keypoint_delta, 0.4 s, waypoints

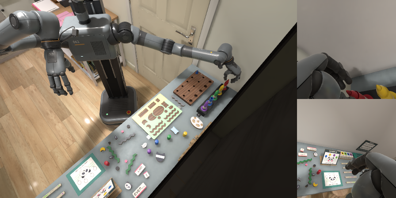R -344 506 409, 0 100 0, 8 0 -100, 96, tips 17 -13 122, 29 106 123, 6 107 125, -18 107 121. L 517 829 657, 0 100 -2, -93 1 38, 25, tips 17 -26 124, 25 -67 125, 6 -67 125, -13 -41 64. Base. Camera 967, -2 85 53, 100 3 0

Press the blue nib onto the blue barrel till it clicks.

R500500500t500500500 L481445517503500498495500501t500499500i500499500m500500500r500501503 B500500500
